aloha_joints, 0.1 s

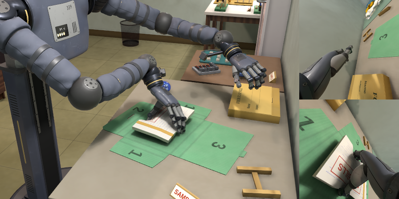R joints 56 -4 -91 86 17 -105 78, 464 76 770, 1 -33 -94, 100 1 1, 96, tips 14 -18 119, 20 113 120, 4 110 123, -13 109 120, -27 103 103. L joints 47 51 -48 79 89 -31 -50, 686 289 873, 49 -7 -87, -58 72 -39, 0, tips 65 -96 79, 23 -80 105, 4 -85 111, -13 -78 106, -32 -69 91. Torso joints 652. Base. Camera 935 -844 1392, -45 77 -45, 86 50 0
[0.815, 0.882, -0.836, 1.383, 1.558, -0.548, -0.869, 0.00, 0.065, -0.096, 0.079, 0.023, -0.080, 0.105, 0.004, -0.085, 0.111, -0.013, -0.078, 0.106, -0.032, -0.069, 0.091, 0.985, -0.065, -1.581, 1.508, 0.302, -1.835, 1.364, 1.00, 0.014, -0.018, 0.119, 0.020, 0.113, 0.120, 0.004, 0.110, 0.123, -0.013, 0.109, 0.120, -0.027, 0.103, 0.103, 0.652, 0.000, 0.000, 0.000]

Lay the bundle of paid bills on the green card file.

[0.808, 0.894, -0.832, 1.391, 1.556, -0.543, -0.862, 0.00, 0.065, -0.096, 0.079, 0.023, -0.080, 0.105, 0.004, -0.084, 0.111, -0.013, -0.079, 0.106, -0.031, -0.069, 0.092, 0.984, -0.074, -1.584, 1.497, 0.307, -1.826, 1.353, 1.00, 0.013, -0.011, 0.121, 0.022, 0.105, 0.123, 0.003, 0.104, 0.124, -0.012, 0.106, 0.121, -0.028, 0.101, 0.104, 0.652, 0.000, 0.000, -0.017]
